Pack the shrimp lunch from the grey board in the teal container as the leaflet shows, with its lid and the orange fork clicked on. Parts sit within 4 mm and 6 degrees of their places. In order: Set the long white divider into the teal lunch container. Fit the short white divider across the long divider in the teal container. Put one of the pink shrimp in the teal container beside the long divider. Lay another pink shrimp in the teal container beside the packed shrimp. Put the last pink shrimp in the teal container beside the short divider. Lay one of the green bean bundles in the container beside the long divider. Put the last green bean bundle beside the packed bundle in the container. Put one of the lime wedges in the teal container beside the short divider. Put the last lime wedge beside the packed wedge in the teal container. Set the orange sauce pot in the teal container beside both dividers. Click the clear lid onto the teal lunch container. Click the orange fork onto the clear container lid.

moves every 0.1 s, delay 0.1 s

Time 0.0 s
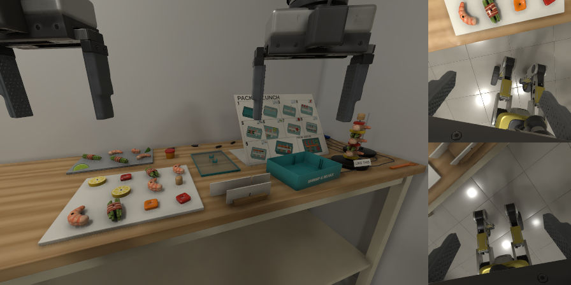C517 R531512313500600500599500489110e570476256 L450510306500600500599500489110e406481255 E506518

hold
R500499500 L500499500
R500495500e500495500 L500495500e500495500
R500490500e500490500 L500490500e500490500
R500486500e500485500 L500486500e500485500
R500482500e500482500 L500482500e500482500
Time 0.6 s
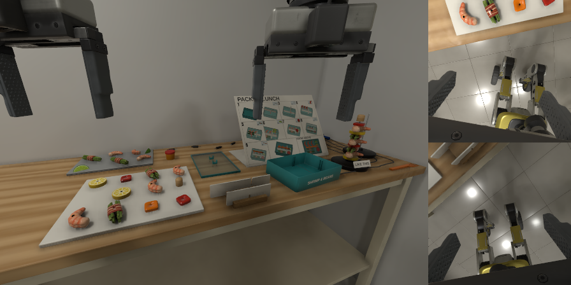C517 R531511313500600500599500489110e570475256 L450509306500600500599500489110e406480255 E506518

R500477500e499480500 L500477500e501479500
R500475500e499479501 L500475500e502478500
R500476500e499479501 L500476500e501478500
R500478500e499479500 L500477500e501478500
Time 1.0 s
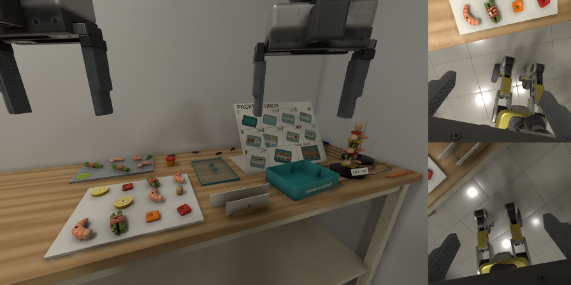C517 R531510313500600500599500489110e570476256 L450508306500600500599500489110e407480255 E506518

R500480500e500479500 L500480500e500480500
R500480500e501480500 L500481500e499480500
R500480500e500480500 L500480500e500480500
R500480500e500480500 L500480500e500480500
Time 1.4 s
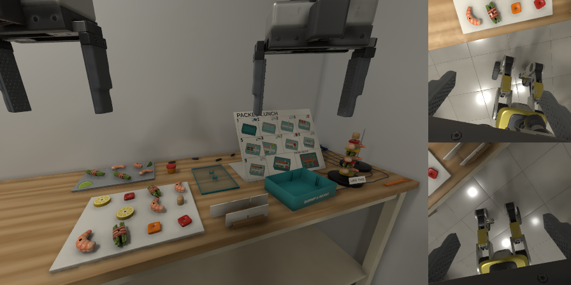C517 R531510313500600500599500489110e570475256 L450508306500600500599500489110e407479255 E506518

R500481500e500480500 L500481500e499480500
R500480500e500479500 L500480500e500480500
R500480500e500480500 L500480500e500480500
R500480500e500480500 L500481500e500480500
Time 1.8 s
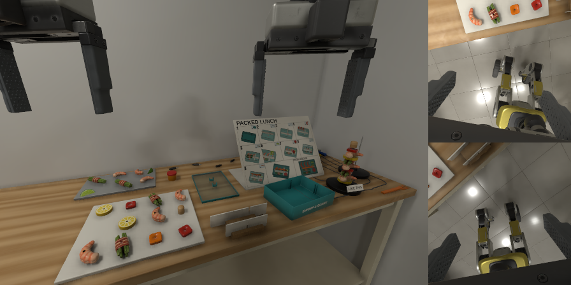C517 R531510313500600500599500489110e570476256 L450508306500600500599500489110e407480255 E506518

R500480500e500480500 L500480500e500480500
R500480500e500480500 L500480500e500480500
R500480500e500480500 L500480500e500480500
R500481500e501480500 L500481500e499480500
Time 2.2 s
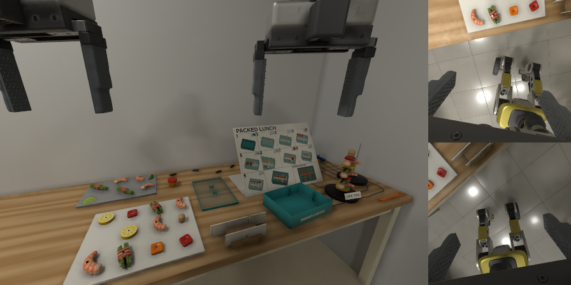C517 R531510313500600500599500489110e570476256 L450508306500600500599500489110e407480255 E506518

R500480500e500479500 L500479500e500479500
R500479500e500479500 L500479500e500479500
R500479500e500479500 L500479500e500479500
R500480500e500479500 L500480500e500479500
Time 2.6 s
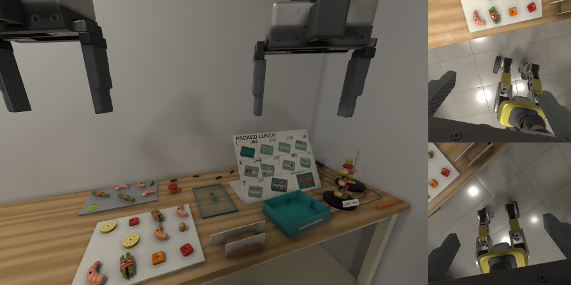C517 R531510313500600500599500489110e570476256 L450508306500600500599500489110e407480255 E506518

R500479500e500479500 L500479500e500479500
R500479500e500479500 L500480500e500479500
R500481500e501479500 L500481500e499480500
R500485500e502479500 L500484500e498481500
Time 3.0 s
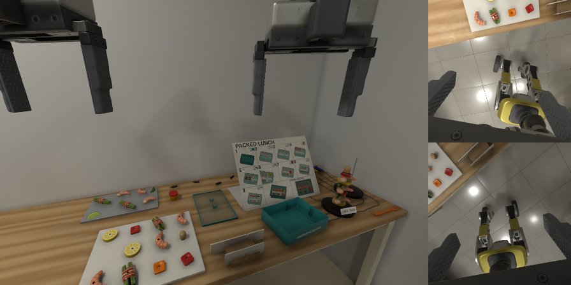C517 R531510313500600500599500489110e570476256 L450508306500600500599500489110e407480255 E506518

R500489500e502484500 L500489500e498485500
R500494500e501491500 L500494500e499492500
hold
hold
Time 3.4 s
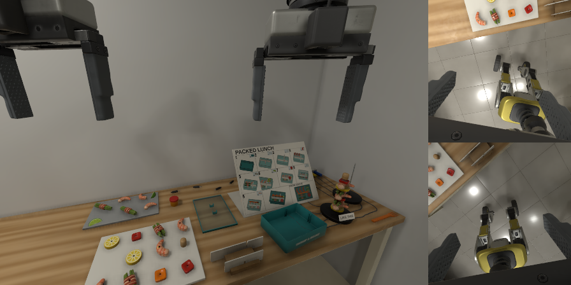C517 R531512313500600500599500489110e570476256 L450510306500600500599500489110e406481255 E506518

hold
R500499500
hold
R504503498500501500500
R512510495500504500500e518503497
R522518490500507500500e534509496
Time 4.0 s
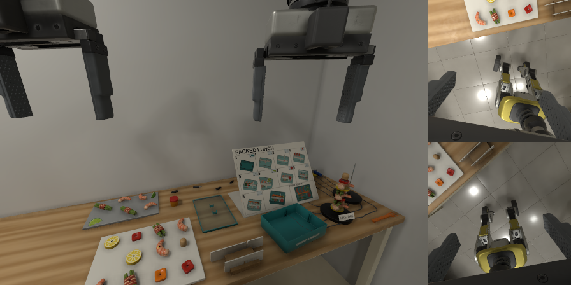C517 R532513312500600500599500487110e574477255 L450510306500600500599500489110e406481255 E506518

R533527485500510500500e550517495
R541534481500513500500e554522490
R543536480500514500500e553526486
R543537480500514500500e550530485
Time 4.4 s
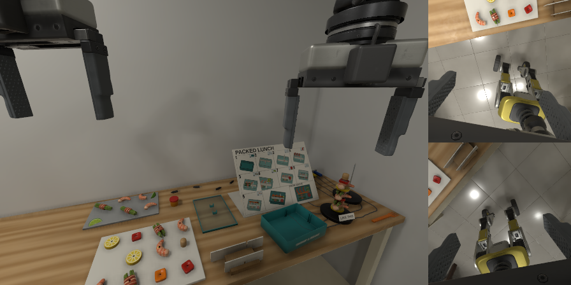C517 R547525306500600500596500471110e595485251 L450510306500600500599500489110e406481255 E506518

R543537480500514500500e547532483
R543536480499514500500e543535481
R542535480499514500500e538539480
R537532483499512500500
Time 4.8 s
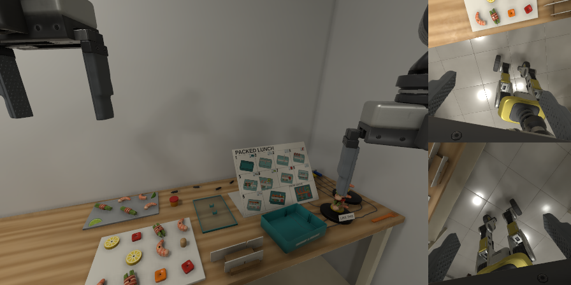C517 R563540298500600501589501454110e611497245 L450510306500600500599500489110e406481255 E506518

R528524487500509499500
R519515491500506499500e514521489
R511509494500503500500e509516495
R506505498500502500500e505510499
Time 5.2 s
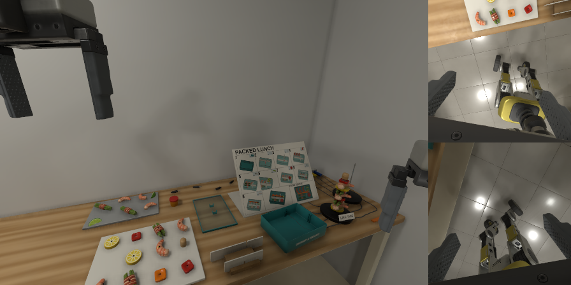C517 R576551292500600500581500441110e622511237 L450510306500600500599500489110e406481255 E506518

hold
R500500500
hold
hold
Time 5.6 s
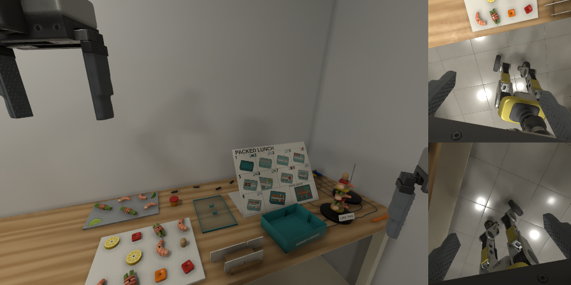C517 R577552292500600500580500440110e622512237 L450510306500600500599500489110e406481255 E506518

hold
L498500500
L495499501502499499500
L491498501503498499500
L487497500504497499500e493503489
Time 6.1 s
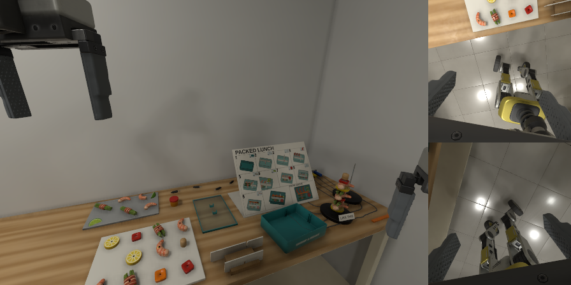C517 R577552291500600500580500440110e622512237 L449510306501600501599500489110e405481255 E506518

L483496500505496498500e491503486
L480496501506496498500e487505484
L476496501507495497500e484508483
L473497500508495496500e482511481
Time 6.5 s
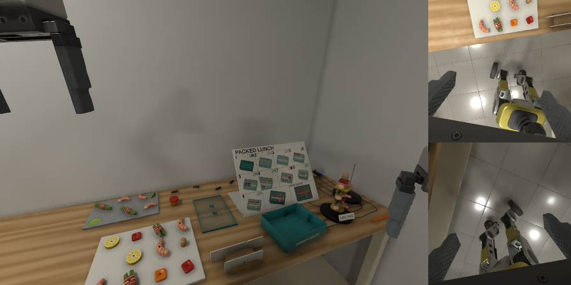C517 R577552292500600500580500440110e622512237 L441508307503599510600497495110e399484248 E506518

L471498500509495496500e481513480
L469499500509495496500e480515479
L468501499509495495500e479519479
L468503500510495495500e479523480
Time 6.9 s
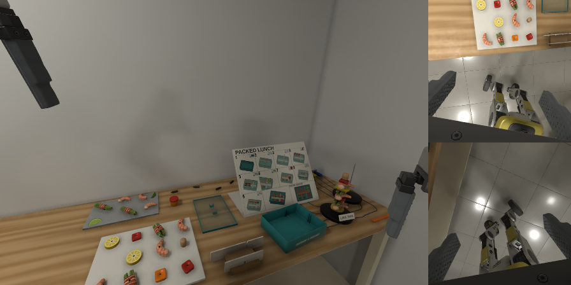C517 R577552291500600500580500440110e622512237 L430507307508597521600491501110e393488241 E506518

L469505500510496494500e479526481
L470507501510497494500e478529483
L473510503511498494500e479532486
L478512505511499494500e480535490
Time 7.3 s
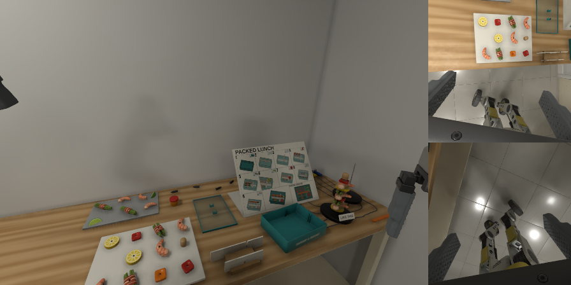C517 R577551292500600500580500440110e622512237 L417509307515592536598482505110e383500233 E506518

L483514508510501494500e482536495
L488515511510502494500e484536500
L494516513510504494500e485539506
L501518515508505493500e487539513
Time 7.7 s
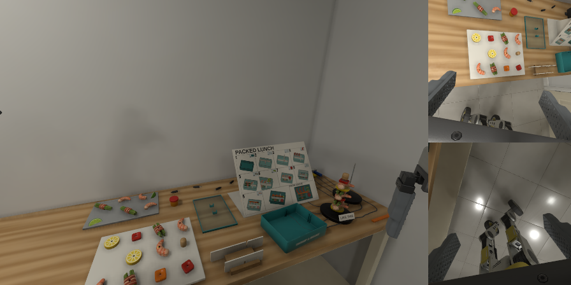C517 R577552291500600500580500440110e622512237 L408516311525582552596471499110e374520231 E506518

L508521518505506492500e490539521
L517524520502508491500e494535529
L526527521497509491500e497531536
L535529520493510492500e502528543
